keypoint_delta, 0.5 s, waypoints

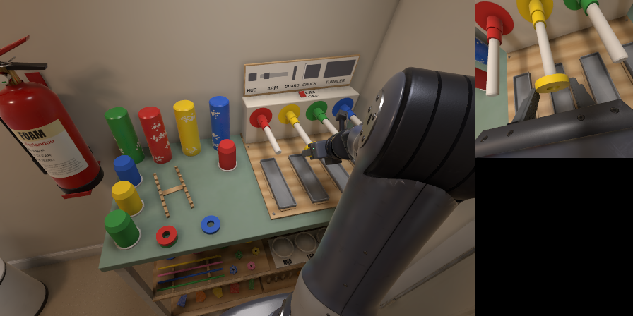R 249 500 546, -14 74 66, 98 -1 22, 57. Base. Head -12 44. Camera 637, 0 69 72, 100 0 0

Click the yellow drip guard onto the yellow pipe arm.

R484500573510499503491500499 B500500500
